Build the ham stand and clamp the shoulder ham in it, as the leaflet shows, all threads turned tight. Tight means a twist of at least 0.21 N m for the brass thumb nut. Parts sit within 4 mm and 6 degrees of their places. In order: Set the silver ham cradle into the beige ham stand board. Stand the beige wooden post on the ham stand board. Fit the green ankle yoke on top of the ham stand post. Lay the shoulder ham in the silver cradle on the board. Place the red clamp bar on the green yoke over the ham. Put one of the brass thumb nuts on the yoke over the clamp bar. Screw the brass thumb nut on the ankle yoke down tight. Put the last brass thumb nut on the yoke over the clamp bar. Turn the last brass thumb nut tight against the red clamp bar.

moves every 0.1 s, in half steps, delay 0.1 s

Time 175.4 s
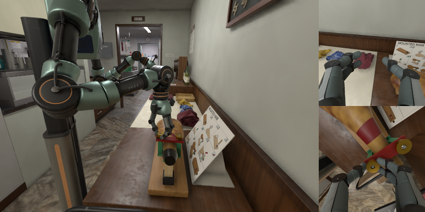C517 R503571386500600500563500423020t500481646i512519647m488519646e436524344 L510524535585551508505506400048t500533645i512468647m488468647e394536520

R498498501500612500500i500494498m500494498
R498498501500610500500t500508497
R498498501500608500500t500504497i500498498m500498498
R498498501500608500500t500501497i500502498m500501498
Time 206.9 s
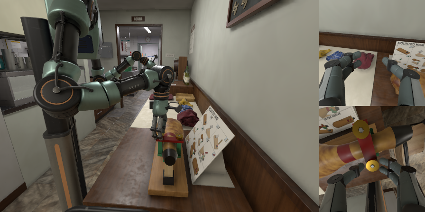C517 R503571387500600500466500406034t500474645i512525646m488525647e438523343 L510524535585551508505506400048t500533645i512468647m488468647e394536520

R509426500499498478500t500478500i500522500m500522500
R521430503499494463500
R539438509497492455500
R551446512497492455500
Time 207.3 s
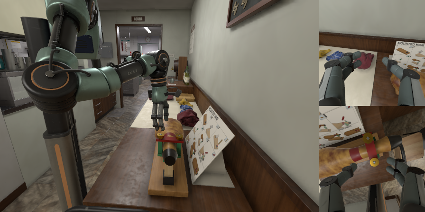C517 R507555387520598499470506405076t500453645i512546646m488546647e440513332 L510524535585551508505506400048t500533645i512468647m488468647e394536520

R554450513498492457500
R546458510499492463500
R531470506498496472500
R519480502498498481500
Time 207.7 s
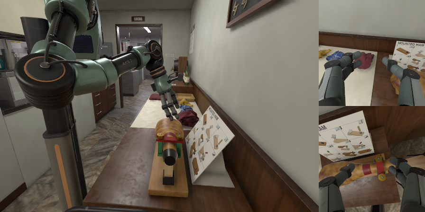C517 R519545389548588500478512403080t500451645i512548646m488548647e440512331 L510524535585551508505506400048t500533645i512468647m488468647e394536520

R507488501
hold
hold
hold
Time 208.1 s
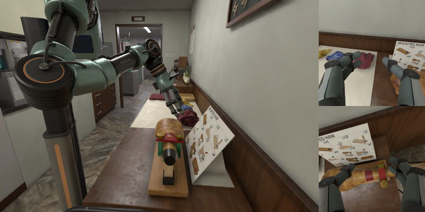C517 R521543389553585499479512403080t500451645i512548646m488548647e440512332 L510524535585551508505506400048t500533645i512468647m488468647e394536520

hold
hold
R498500501
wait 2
R497498499
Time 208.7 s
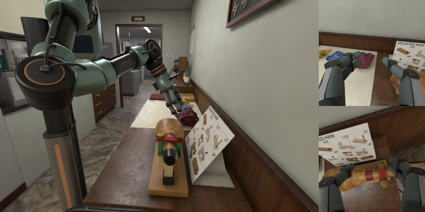C517 R521544390552585500479513403080t500451645i512548646m488548647e440513332 L510524535585551508505506400048t500533645i512468647m488468647e394536520

hold
hold
hold
hold
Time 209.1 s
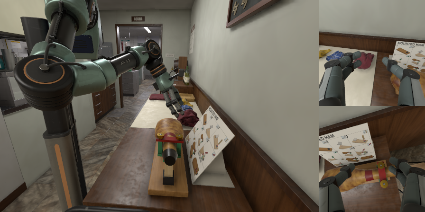C517 R521544389552585500479513403080t500451645i512548646m488548647e440513332 L510524535585551508505507400048t500533645i512468647m488468647e394536520

hold
hold
hold
hold
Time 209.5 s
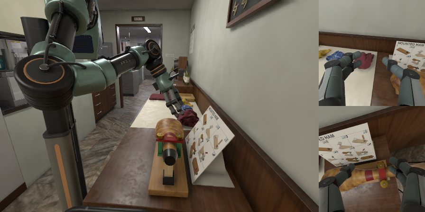C517 R521544389552585499479512403080t500451645i512548646m488548647e440513332 L510524535585551508505506400048t500533645i512468647m488468647e394536520

hold
hold
hold
hold
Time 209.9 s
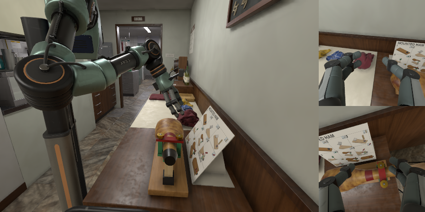C517 R521544389552585499479512403080t500451645i512548646m488548647e440513332 L510524535585551508505506400048t500533645i512468647m488468647e394536520

done
